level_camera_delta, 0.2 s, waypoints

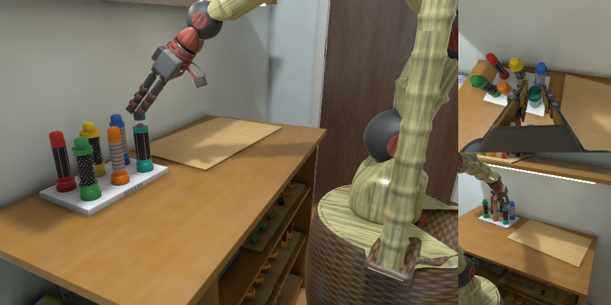R -232 197 855, -64 75 17, 25 0 97, 28. Camera 390, 0 36 93, 100 1 0

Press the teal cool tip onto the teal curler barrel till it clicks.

R498500498500499500488
